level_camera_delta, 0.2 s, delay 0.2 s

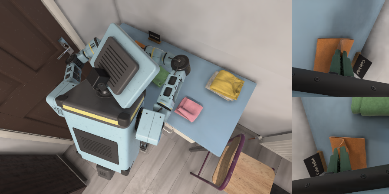R -39 869 701, 44 77 47, -40 63 -66, 3. L -231 863 833, 41 76 50, 42 -64 64, 3. Base. Camera 1746, -10 92 38, 99 10 0

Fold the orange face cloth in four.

R492524489501500499501 L493528491501500499501 B500500500
